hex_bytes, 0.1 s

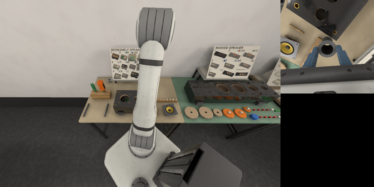R 84 590 556, 0 100 1, -63 -1 78, 45. Base. Head -45 51. Camera 807, 0 78 63, 100 0 0

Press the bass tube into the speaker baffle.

8D77B67F97FF7F48C9ADA800800800800800
